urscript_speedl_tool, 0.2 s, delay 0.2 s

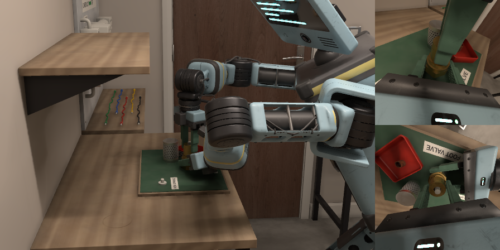R 6 490 1388, 0 100 -1, 56 -1 -83, 41. L 7 539 1388, -54 38 75, 82 1 58, 49. Base. Camera 1423, 0 29 96, 100 0 0

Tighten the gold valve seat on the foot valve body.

speedl(in_tool([-0.002, 0.002, -0.001, -0.02, -0.01, 0.00]), a=5) # right
rq_move(254) # right
speedl(in_tool([0.000, 0.000, 0.000, 0.00, 0.00, 0.00]), a=5) # left
rq_move(164) # left
set_base([0.000, 0.000, 0.00])
